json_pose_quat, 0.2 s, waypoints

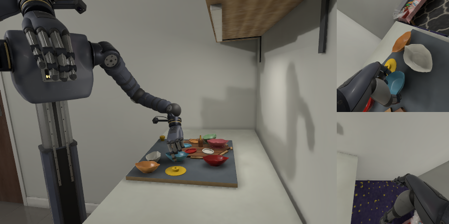R 579 -97 1257, 0 -1 -100, 100 -1 0, 96, tips 15 -12 123, 21 106 124, 4 106 125, -13 107 122, -28 104 102. L 365 389 866, 17 12 -98, -59 81 0, 31, tips 15 -14 124, 15 -77 125, 6 -43 69, -9 -41 62, -21 -40 56. Base. Camera 1072 -217 1250, -76 62 -19, 64 77 -6
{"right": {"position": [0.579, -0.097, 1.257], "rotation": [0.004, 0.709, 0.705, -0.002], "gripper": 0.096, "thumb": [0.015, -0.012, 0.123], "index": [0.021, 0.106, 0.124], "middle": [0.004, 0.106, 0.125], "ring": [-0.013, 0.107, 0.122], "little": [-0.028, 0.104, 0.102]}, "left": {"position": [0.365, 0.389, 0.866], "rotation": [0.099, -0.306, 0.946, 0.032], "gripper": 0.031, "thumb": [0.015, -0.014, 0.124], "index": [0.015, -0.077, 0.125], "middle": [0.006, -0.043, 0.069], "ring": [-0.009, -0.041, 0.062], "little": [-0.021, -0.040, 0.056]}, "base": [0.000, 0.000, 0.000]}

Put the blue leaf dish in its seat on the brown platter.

{"right": {"position": [0.579, -0.098, 1.257], "rotation": [-0.001, 0.708, 0.706, 0.000]}, "left": {"position": [0.364, 0.390, 0.895], "gripper": 0.016, "thumb": [0.015, -0.026, 0.123], "index": [0.016, -0.066, 0.124], "middle": [0.006, -0.043, 0.066], "ring": [-0.010, -0.041, 0.060], "little": [-0.020, -0.041, 0.055]}}
